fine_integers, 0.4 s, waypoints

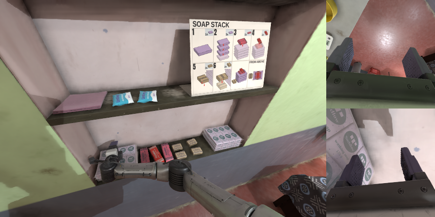R 739 -132 141, 84 -44 -31, 27 -14 95, 70. L 486 388 409, 0 0 -100, 0 -100 0, 94. Head -42 33. Camera 226 -60 715, 62 -57 -54, -67 -74 0
73906,-13241,14148,16719,10103,7348,6992,48553,38782,40902,31414,9,5,9400,-7401,5756

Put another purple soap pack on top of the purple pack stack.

73722,-13400,11669,16764,10002,7264,6992,48556,38790,40906,31416,9,5,9400,-7396,5761
